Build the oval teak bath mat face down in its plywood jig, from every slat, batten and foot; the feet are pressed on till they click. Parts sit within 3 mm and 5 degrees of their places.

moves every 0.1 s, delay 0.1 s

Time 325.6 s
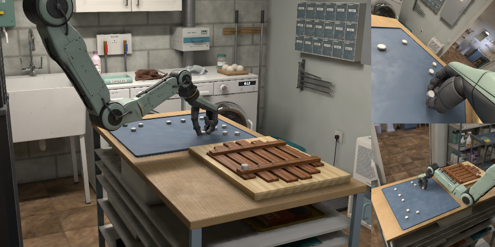C515 R520637716500600500584500554018t519537649i531574650m508574650r487548580e435601641

Rt500499500i500499500m500495500
Rt500504499i499498499m500499499
Rt501511497i499495498m500497498r500500497
Rt502518495i499492497m499495497r500500496
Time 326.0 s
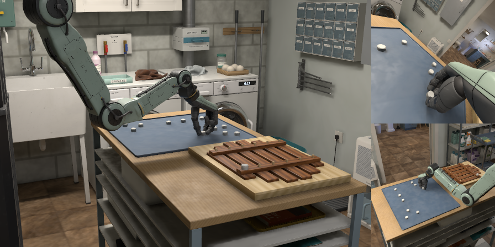C515 R520637717500600500584500554016t519536649i531572650m508571650r487548580e435601641

Rt501514496i499494498m499495498
R500496500i499493498m500494498r500500496
R500487500i498492498
R501476496t502513496r500500497
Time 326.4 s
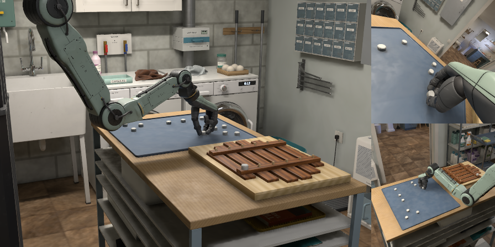C515 R520637717500600500584500554013t519540648i531572650m508571650r487548575e435601641

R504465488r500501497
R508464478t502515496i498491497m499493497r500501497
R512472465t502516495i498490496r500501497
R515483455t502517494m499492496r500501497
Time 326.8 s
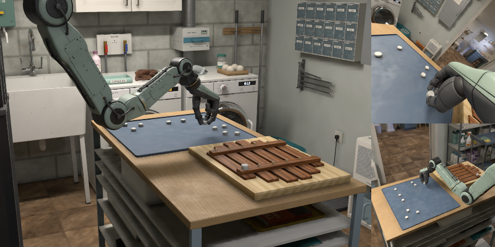C515 R522623711500600500584500554013t520540648i531572651m508571650r487549571e438600641

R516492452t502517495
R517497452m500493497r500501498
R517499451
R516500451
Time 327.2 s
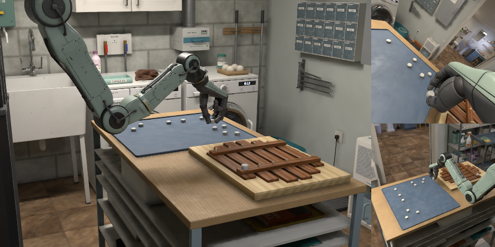C515 R529618691500600500584500554012t520540648i531572650m507570649r487550568e440601632

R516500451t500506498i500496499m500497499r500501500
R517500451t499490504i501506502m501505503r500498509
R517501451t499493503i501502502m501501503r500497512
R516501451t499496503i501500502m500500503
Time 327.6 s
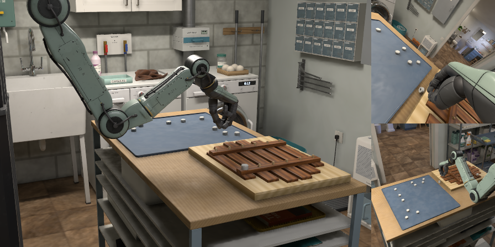C515 R536618668500600500584500554000t520551646i530565648m508565647r487550569e442602624

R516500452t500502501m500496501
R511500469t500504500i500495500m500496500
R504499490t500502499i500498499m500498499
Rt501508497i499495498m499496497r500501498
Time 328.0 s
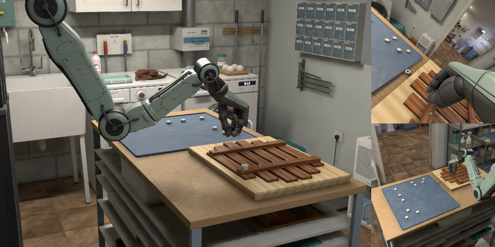C515 R542619649500600501584500554000t520548649i531565650m508563650r487548579e444602617

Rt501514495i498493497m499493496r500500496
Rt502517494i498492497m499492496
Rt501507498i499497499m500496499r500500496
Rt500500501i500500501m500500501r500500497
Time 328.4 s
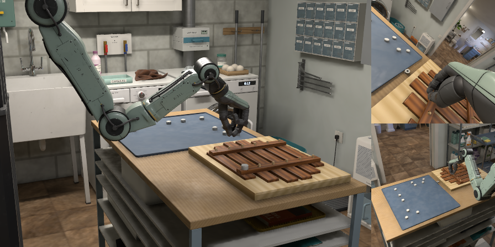C515 R542618649500600500584500554000t520552647i530562649m508561648r487548576e445602617

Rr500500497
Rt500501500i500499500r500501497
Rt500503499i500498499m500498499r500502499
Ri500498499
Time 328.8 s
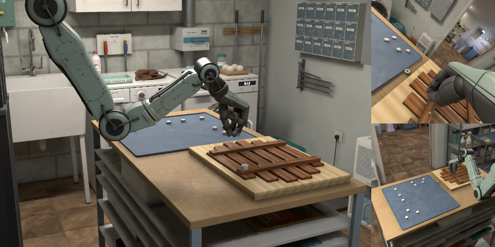C515 R542618649500600500584500554000t520550649i530563650m508562650r487548572e445602617

hold
Rt500496501i501507502m500496496r500500501
Rt499478504i500524505m498487481r500499502
Rt499464504i496546503m499485460r500499504
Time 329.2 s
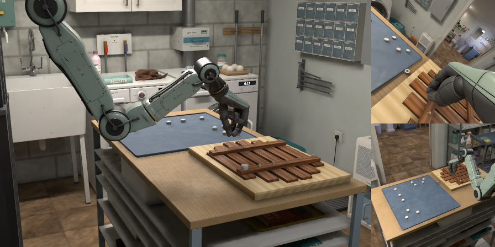C515 R542618649500600500584500554000t520550648i531564650m508561649r487550572e445602617

Rt497449499i489549497m499493451r500499506
Rt501463497i492533495m502504462r500499506
Rt501472495i493519495m502505483
Ri497509497m501502496
